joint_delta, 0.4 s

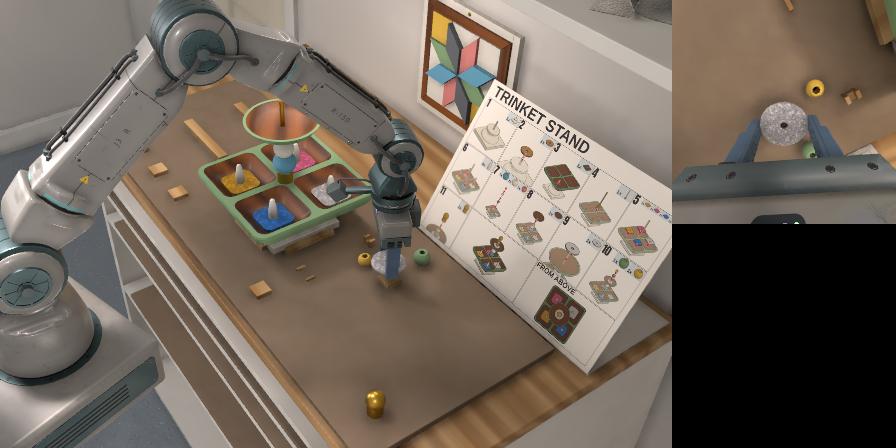R joints 22 41 -10 94 10 46 8, 544 -266 63, 0 0 -100, 70 71 0, 56. Torso joints 564. Base. Camera -283 -845 995, 58 49 -65, 64 -77 0

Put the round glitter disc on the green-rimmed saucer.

R448393489520477585544490 B500500500
